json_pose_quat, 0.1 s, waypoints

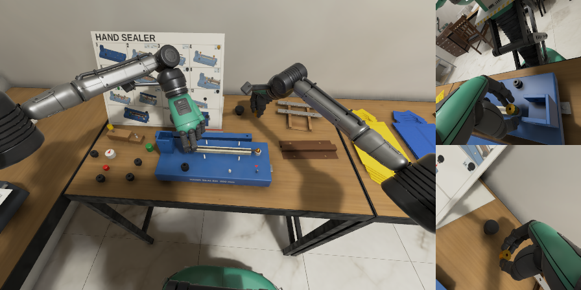R 665 -91 42, 0 0 -100, 96 27 0, 14, tips 14 32 124, 24 60 125, 6 62 125, -10 42 56, -22 42 51. L 479 128 78, 0 1 -100, 85 53 0, 26, tips 15 -26 124, 23 -68 126, 7 -67 125, -10 -40 66, -21 -39 59. Base. Head 4 43. Camera 152 6 495, 61 6 -79, 8 -100 -1
{"right": {"position": [0.665, -0.091, 0.042], "rotation": [0.002, -0.603, -0.798, -0.001], "gripper": 0.014, "thumb": [0.014, 0.032, 0.124], "index": [0.024, 0.060, 0.125], "middle": [0.006, 0.062, 0.125], "ring": [-0.010, 0.042, 0.056], "little": [-0.022, 0.042, 0.051]}, "left": {"position": [0.479, 0.128, 0.078], "rotation": [0.002, -0.486, -0.874, -0.002], "gripper": 0.026, "thumb": [0.015, -0.026, 0.124], "index": [0.023, -0.068, 0.126], "middle": [0.007, -0.067, 0.125], "ring": [-0.010, -0.040, 0.066], "little": [-0.021, -0.039, 0.059]}, "base": [0.000, 0.000, 0.000], "head": [0.077, 0.746]}

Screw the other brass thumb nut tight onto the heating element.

{"right": {"position": [0.665, -0.091, 0.043], "rotation": [-0.002, -0.607, -0.795, -0.004], "gripper": 0.001, "thumb": [0.015, 0.046, 0.119], "index": [0.022, 0.053, 0.123], "middle": [0.006, 0.055, 0.123], "ring": [-0.010, 0.041, 0.057]}, "left": {"position": [0.478, 0.127, 0.079], "rotation": [0.000, -0.177, -0.984, 0.002], "index": [0.023, -0.068, 0.125], "little": [-0.021, -0.039, 0.060]}, "head": [0.078, 0.741]}
